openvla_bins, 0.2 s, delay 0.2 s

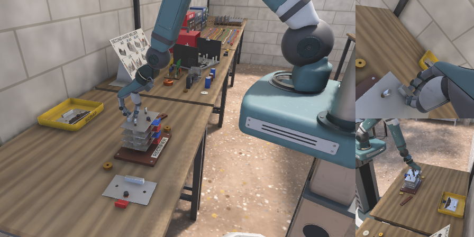R -162 -16 875, 5 85 53, -97 -9 23, 7, tips 15 36 124, 24 58 125, 6 58 125. Base. Camera 552, 2 -87 -49

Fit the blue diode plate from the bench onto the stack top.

128 128 128 128 128 128 38 128 122 129 128 132 128 128 132 129 128 128 128
